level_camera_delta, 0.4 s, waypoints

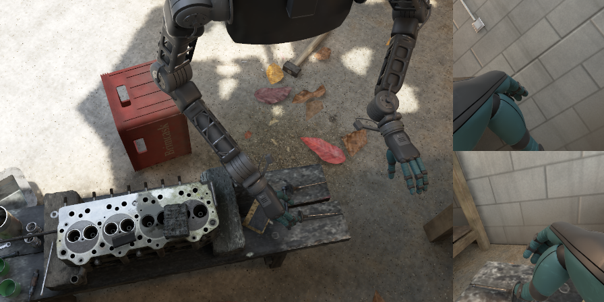R 208 1338 479, 70 72 2, 15 -12 -98, 44, tips 15 18 124, 24 76 125, 6 76 125, -10 40 66. L 490 1154 496, 19 71 -68, -19 70 69, 96, tips 15 12 123, 21 -106 124, 4 -106 125, -13 -107 122. Base. Camera 1432, 0 89 46, 100 0 0

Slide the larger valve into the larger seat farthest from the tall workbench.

R535560505505501494499i500499500m500500500r500500500 L499499499500500500500i500500500m500500500 B500500500
